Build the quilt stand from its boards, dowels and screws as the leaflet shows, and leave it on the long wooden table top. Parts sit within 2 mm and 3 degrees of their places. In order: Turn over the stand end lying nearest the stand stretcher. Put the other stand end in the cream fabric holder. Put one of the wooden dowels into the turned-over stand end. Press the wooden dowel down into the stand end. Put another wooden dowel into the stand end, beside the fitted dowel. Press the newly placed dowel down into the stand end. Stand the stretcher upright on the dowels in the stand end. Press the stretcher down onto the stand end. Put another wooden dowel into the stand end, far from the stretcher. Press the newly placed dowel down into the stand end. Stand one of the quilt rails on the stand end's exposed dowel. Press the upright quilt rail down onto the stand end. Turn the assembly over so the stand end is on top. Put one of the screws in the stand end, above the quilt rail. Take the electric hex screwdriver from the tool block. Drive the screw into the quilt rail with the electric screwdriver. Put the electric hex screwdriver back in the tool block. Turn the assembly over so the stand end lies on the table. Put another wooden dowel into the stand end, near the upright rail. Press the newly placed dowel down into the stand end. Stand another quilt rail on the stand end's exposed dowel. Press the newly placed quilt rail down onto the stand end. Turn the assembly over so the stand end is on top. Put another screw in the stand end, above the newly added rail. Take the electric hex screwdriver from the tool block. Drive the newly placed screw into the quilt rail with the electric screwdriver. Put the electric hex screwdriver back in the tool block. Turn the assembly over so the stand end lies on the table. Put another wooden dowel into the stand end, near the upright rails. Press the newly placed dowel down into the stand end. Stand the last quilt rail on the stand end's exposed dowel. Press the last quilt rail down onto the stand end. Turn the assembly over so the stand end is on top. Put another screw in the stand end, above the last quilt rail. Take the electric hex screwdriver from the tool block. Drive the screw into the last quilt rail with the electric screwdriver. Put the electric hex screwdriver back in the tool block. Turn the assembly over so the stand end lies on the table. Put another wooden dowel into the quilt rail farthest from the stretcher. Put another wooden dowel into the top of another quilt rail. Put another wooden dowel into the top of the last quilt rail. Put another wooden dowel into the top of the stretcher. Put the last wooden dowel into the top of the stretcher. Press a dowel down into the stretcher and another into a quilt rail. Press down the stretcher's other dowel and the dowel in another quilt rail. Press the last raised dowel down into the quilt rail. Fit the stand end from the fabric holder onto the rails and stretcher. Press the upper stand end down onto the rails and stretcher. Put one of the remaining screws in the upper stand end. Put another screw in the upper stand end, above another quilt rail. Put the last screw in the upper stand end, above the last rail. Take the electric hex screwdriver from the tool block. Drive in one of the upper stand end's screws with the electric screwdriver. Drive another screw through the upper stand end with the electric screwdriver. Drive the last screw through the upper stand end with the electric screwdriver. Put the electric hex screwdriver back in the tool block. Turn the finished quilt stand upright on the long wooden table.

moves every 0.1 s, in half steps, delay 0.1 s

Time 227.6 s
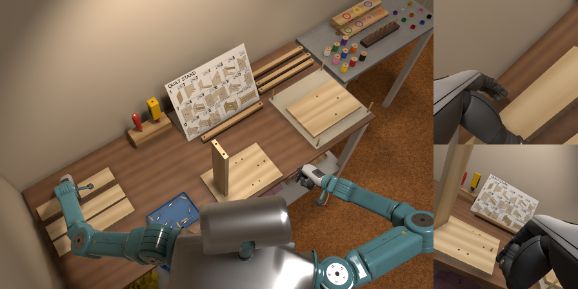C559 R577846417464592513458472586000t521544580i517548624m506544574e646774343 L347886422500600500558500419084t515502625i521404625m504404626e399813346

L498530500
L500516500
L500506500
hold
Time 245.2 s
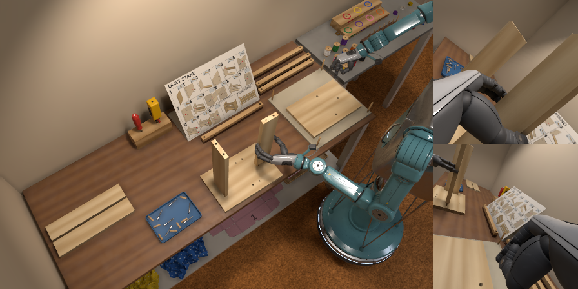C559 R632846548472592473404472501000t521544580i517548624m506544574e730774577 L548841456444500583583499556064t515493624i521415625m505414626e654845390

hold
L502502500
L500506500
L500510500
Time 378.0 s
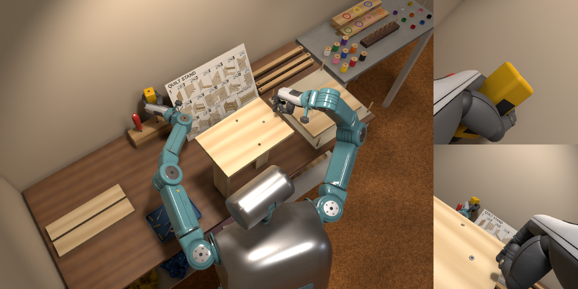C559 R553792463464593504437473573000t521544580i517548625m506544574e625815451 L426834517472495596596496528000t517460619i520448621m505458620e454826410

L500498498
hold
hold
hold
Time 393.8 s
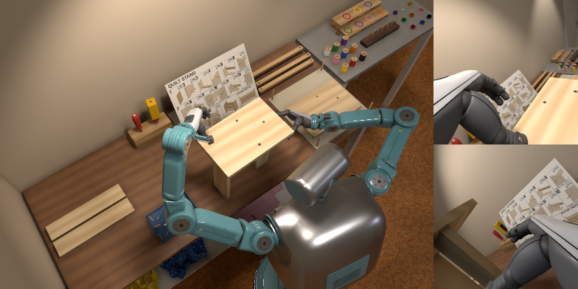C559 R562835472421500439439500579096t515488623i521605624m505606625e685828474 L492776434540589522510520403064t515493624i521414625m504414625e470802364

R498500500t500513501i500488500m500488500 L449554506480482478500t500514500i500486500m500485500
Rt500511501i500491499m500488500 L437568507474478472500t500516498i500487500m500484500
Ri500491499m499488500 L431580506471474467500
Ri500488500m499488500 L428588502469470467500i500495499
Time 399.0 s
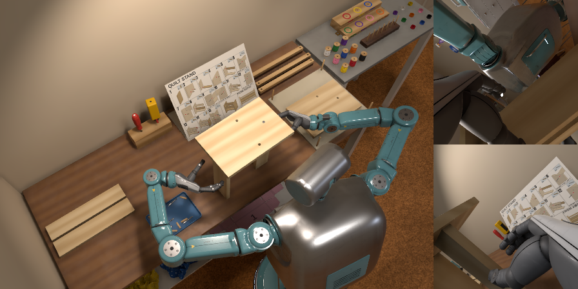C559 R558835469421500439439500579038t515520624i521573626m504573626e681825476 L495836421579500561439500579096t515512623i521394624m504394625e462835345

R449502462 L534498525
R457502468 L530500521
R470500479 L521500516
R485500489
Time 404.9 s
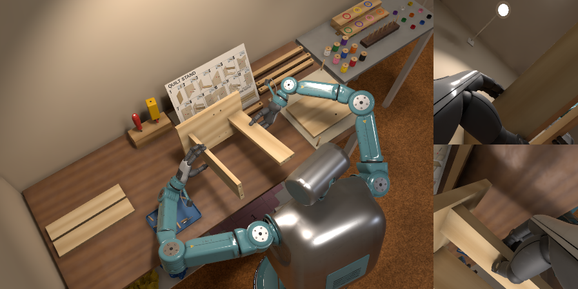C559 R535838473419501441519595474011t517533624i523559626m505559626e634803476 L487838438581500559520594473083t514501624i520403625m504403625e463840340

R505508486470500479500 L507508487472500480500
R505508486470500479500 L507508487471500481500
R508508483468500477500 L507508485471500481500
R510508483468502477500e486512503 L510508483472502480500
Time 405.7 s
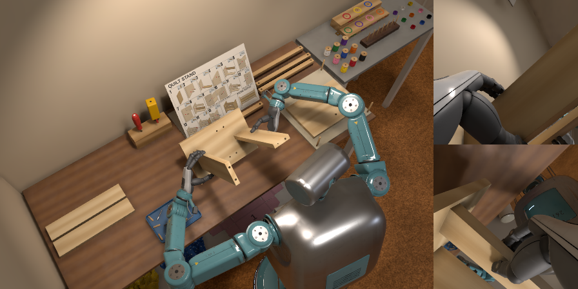C559 R538843467419500442546563437011t517532624i523559626m505559626e628810478 L490843432581500559546562437083t512501624i521403625m504402625e470842322

R510510479468500479500e501530512 L510508481471502481500e522504460
R510508479470500479500e503532512 L510508481469502481500e525498462
R512512481470502477500e503526510 L511512483470502479500
R510512483468502477500e497522508 L510512483470500479500t505451493i499533499m500519499
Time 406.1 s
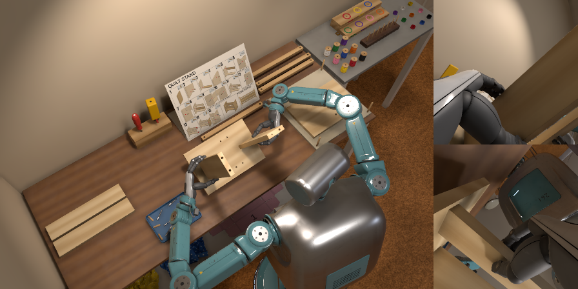C559 R540845463419501442554539425012t516532624i523559626m505559626e628815480 L492845428581500558554538425083t512501624i522403626m505402625e475842314

R508516483468500477500 L508514483472502480500
R505522484468500477500 L505518486470502479500
R505524486470500479500 L505524488472502480500
R505530488471500481500 L505530488473500482500t507451493m500519499
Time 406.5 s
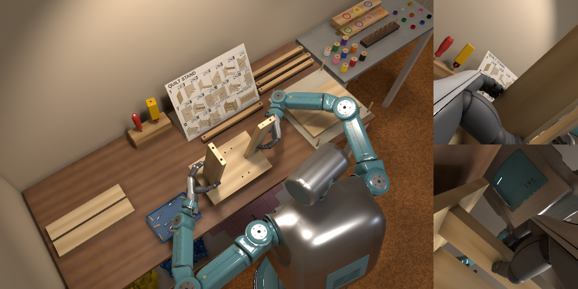C559 R541850460419501442558512419012t516532624i524559626m505559626e627821482 L493850425581500558558512419083t512501624i521403625m504402625e479838309

R505538492481502486500 L505536492481500486500
R502544496491502493500e499540508 L502542496491502493500
R500538498496500498500e497538506 L502538498
R500528498e498524502 L502528500
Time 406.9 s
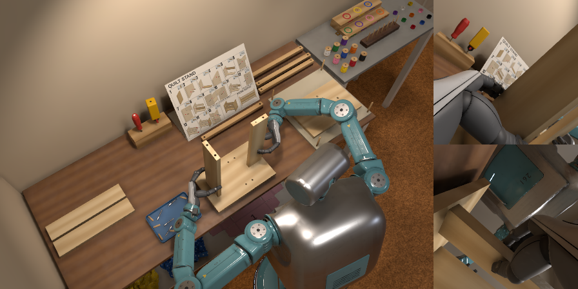C559 R541859459419500442558500419012t517532624i524558626m505559626e626829483 L493858424582500558558500418083t513501624i521403625m504402625e478837310

R502512498 L502514500
hold
hold
Lt507451493i499533499
hold
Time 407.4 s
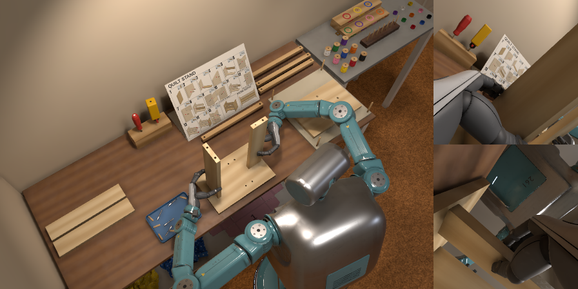C559 R541861459419500442558500419012t517532624i523558626m505559626e626831483 L493860424582500558558500418083t513501624i521403625m504402625e478837311

hold
R500496498
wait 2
R500500498
R500502498498502500500 L502498498498500502500t508451493
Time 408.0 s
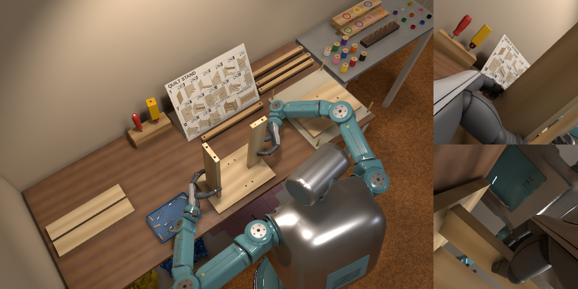C559 R541861459419500442558500419012t517532624i523558626m505559626e626831483 L493860424582500558558500418083t513501624i520403625m503402625e478837311

R500504498 L502500498
R500504498498500502500 L502502500
R500504500
L500500500
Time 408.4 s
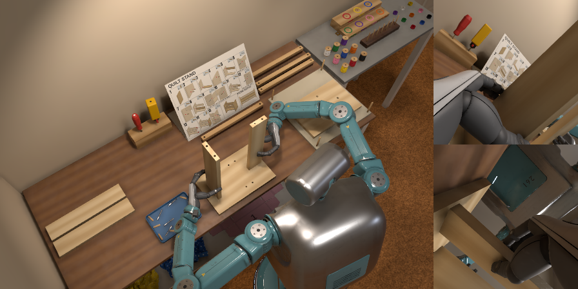C559 R541862458419499442558499419012t517532624i523558626m505559626e626832483 L493861424582501558558500418083t515501624i520403625m503403625e478837311

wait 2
R500500500t501517494i497487495m500494497 L502502500498500500500t503474500i500517501m500509500
Rt500501500i500499500m500499500 Lt499500500i500501500m500501500
Rt500499500i500501500m500501500 Lt500501500i500499500m500499500
Rt500499500i501502500m500502500 Lt500501500i500499500m500499500
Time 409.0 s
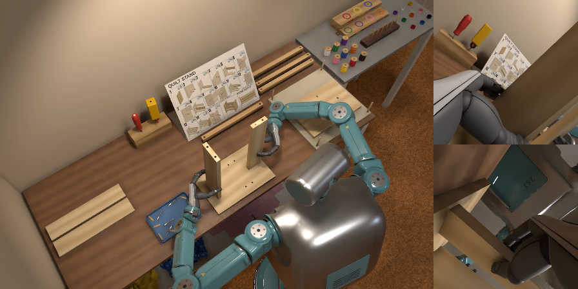C559 R541862459419499442558499419014t516530624i523559626m505560626e626832483 L493861424582502558558500418087t514503624i521402625m503401625e477837311

Rt500499500i500502500m500502500 Lt500501500i500499500m500498500
Rt500498500i500503500m500503500 L500500500t500502500i500498500m500498500
Rt500493500i500509500m500508500 Lt501508499i500493499m500493500
Rt499489499i499512499m500512499 Lt501508499i500494499
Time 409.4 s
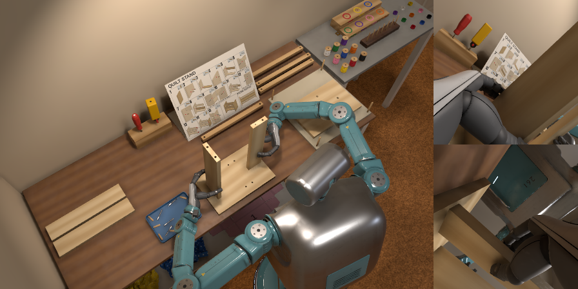C559 R541862459418499442558499418022t516527624i523564626m505564626e626832483 L493861424582502558558500418095t515507624i521397625m503398625e477837311

Rt499493500
Ri498505500m499505500 Lt500501500m501499500
hold
Ri499500500
hold
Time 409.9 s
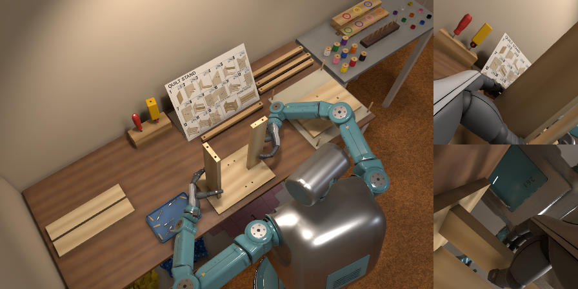C559 R541862458418499442558499418038t516520624i521573625m504574626e626832483 L493861424582502558558500418096t515512623i521394624m504394625e477837311

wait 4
R517500511 L485500489
R536500525 L470498477
R557500539 L460492471498502504500
R565500544496502498500 L462484473497504512500e513482487
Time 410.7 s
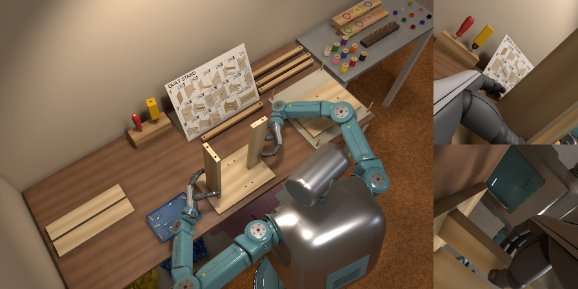C559 R546862462418499442558499418038t516520624i521573625m504574626e631832485 L489861421582502558558500418096t515512623i521394624m504394625e479834309

R558492531483512489500e567506510 L479472488496508528500e509480493
R541484514472522478500 L499458506492512542500e504472500
R530478503464528473500 L511450515490514547500
R526476498462528473500 L515448515490516547500
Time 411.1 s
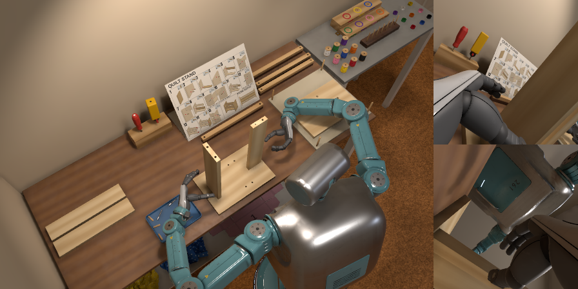C559 R557860468412501452547482414038t516520624i521573625m504574626e646832486 L486855420582523552551508414096t515512623i521394624m504394625e480828309

R524476496460530473500 L513454513492514542500e499450514
R522476496460530471500 L513462511495510534500e501450514
R522476496460530471500e582496483 L509474509496508524500e501462512
R522476496462530471500e584502479 L505482506497504516500e501474508
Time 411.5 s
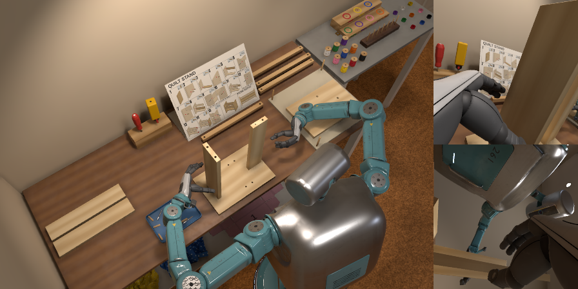C559 R561855468405509471521450416038t516520624i521573625m504574626e662830484 L489848422577548542540516410096t515512623i521394624m504394625e480819312

R522476496460530471500e580498475 L504492504499502508500e502488504
R522472496460528473500e575488470 L502496500
R522474496462530473500e573492466
R520474498464530473500e573502462
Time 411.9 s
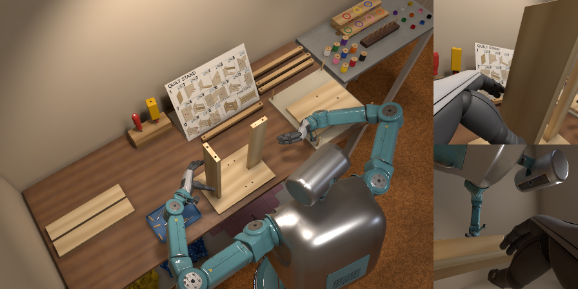C559 R566851468404523487491426433038t516520624i521573625m504574626e679829477 L489846422575553541538517409096t515512623i521394624m504394625e480817312

R518478500466526475500
R514482499472520480500
R510488499481514486500
R506492501489510491500
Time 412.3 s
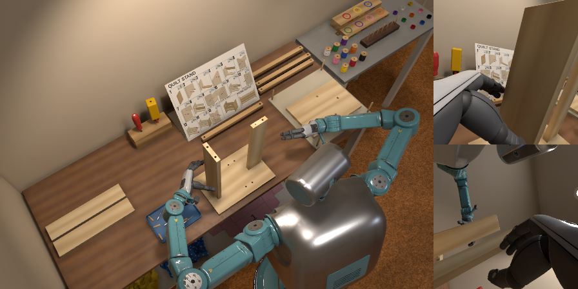C559 R569847468408538497467417454038t516520624i521573625m504574626e689829471 L489846422575552541538517409096t515512623i521394624m504394625e480817312

R502496500494504496500
hold
R500500500
hold
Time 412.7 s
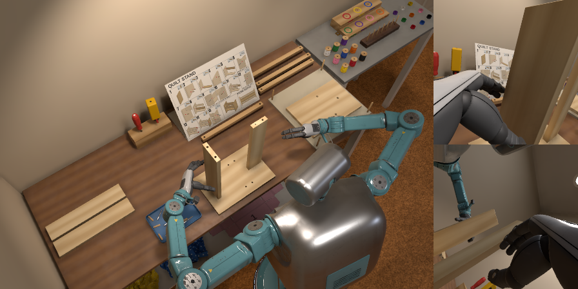C559 R570846468409541498464417458038t516520624i521573625m504574626e690829471 L489846422575552541538517409096t515512623i521394624m504394625e480817312

hold
hold
hold
R500500502
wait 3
Le502488504
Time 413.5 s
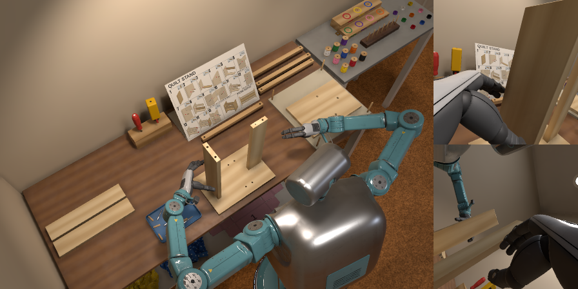C559 R570846468409540498464417458038t516520624i521573625m504574626e690829471 L489846422575552541538517409096t515512623i521394624m504394625e480817312

Le507468509
Le511452515
R500500500 Le512448519
Le512446521
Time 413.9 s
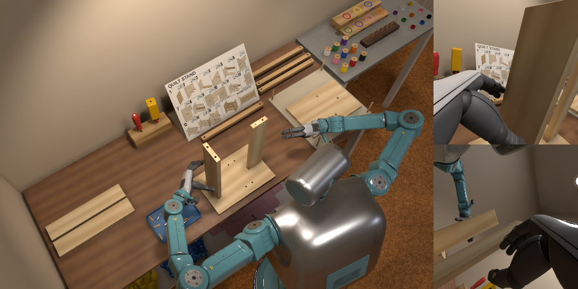C559 R570846468409541498464417458038t516520624i521573625m504574626e690829471 L489846422575552541538517409096t515512623i521394624m504394625e482809315

Le514444525
Le515442531
L500500500e517442536
Le519442542
